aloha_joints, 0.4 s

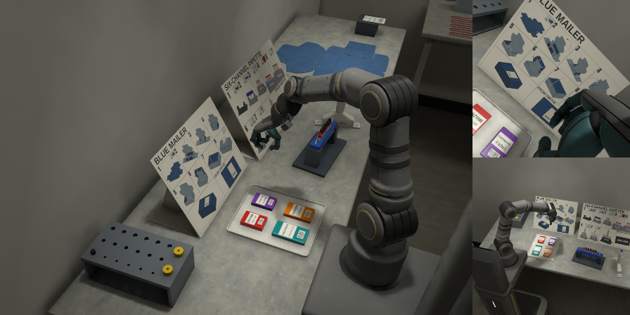R joints 44 11 5 109 24 42 -51, 412 -220 212, -19 5 -98, 98 -5 -19, 10, tips 15 24 90, 14 56 92, 6 36 62. Torso joints 573. Base. Camera 104 736 991, 30 -72 -63, -92 -40 2
[0.774, 0.196, 0.085, 1.905, 0.418, 0.734, -0.897, 0.12, 0.015, 0.024, 0.090, 0.014, 0.056, 0.092, 0.006, 0.036, 0.062, 0.573, 0.000, 0.000, 0.000]

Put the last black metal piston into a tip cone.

[0.526, 0.191, 0.165, 1.908, 0.260, 0.681, -0.489, 0.13, 0.015, 0.023, 0.090, 0.014, 0.056, 0.092, 0.006, 0.037, 0.061, 0.573, 0.000, 0.000, 0.000]
